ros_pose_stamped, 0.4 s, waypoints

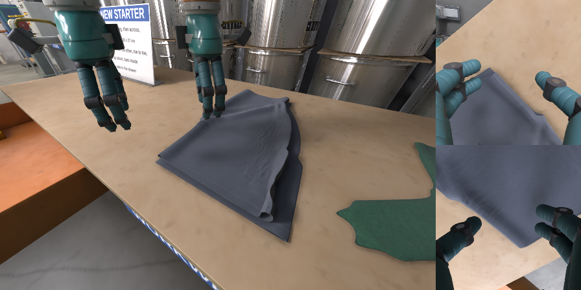R 509 -85 908, 0 0 -100, -100 -6 0, 61, tips 0 -40 146, 12 38 147, -12 39 147. L 504 82 911, 1 -1 -100, 100 6 1, 62, tips 0 40 146, 12 -39 146, -12 -39 147. Base. Head -15 38. Camera 190 -24 1047, 76 -20 -62, -26 -97 0
right_pose: {position: {x: 0.5093, y: -0.0847, z: 0.9079}, orientation: {x: -0.728, y: 0.686, z: 0.001, w: 0.000}}
right_gripper: {position: 0.0611}
right_thumb: {thumb_x: 0.0000, thumb_y: -0.0397, thumb_z: 0.1455}
right_index: {index_x: 0.0115, index_y: 0.0385, index_z: 0.1465}
right_middle: {middle_x: -0.0115, middle_y: 0.0385, middle_z: 0.1466}
left_pose: {position: {x: 0.5043, y: 0.0821, z: 0.9106}, orientation: {x: 0.686, y: 0.728, z: 0.002, w: 0.008}}
left_gripper: {position: 0.0615}
left_thumb: {thumb_x: 0.0000, thumb_y: 0.0399, thumb_z: 0.1456}
left_index: {index_x: 0.0115, index_y: -0.0385, index_z: 0.1463}
left_middle: {middle_x: -0.0115, middle_y: -0.0389, middle_z: 0.1467}
base: {forward: 0.0000, left: 0.0000, turn_left: 0.000}
head: {pan: -0.261, tilt: 0.664}

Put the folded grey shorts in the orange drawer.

right_pose: {position: {x: 0.5108, y: -0.0831, z: 0.9068}, orientation: {x: -0.728, y: 0.686, z: 0.001, w: -0.001}}
right_gripper: {position: 0.0617}
right_thumb: {thumb_x: 0.0000, thumb_y: -0.0400, thumb_z: 0.1455}
right_index: {index_x: 0.0115, index_y: 0.0388, index_z: 0.1465}
right_middle: {middle_x: -0.0115, middle_y: 0.0389, middle_z: 0.1467}
left_pose: {position: {x: 0.5056, y: 0.0836, z: 0.9094}, orientation: {x: 0.686, y: 0.728, z: 0.000, w: 0.007}}
left_gripper: {position: 0.0621}
left_thumb: {thumb_x: 0.0000, thumb_y: 0.0402, thumb_z: 0.1456}
left_index: {index_x: 0.0115, index_y: -0.0389, index_z: 0.1464}
left_middle: {middle_x: -0.0115, middle_y: -0.0393, middle_z: 0.1467}
base: {forward: 0.0328, left: 0.0455, turn_left: -0.163}
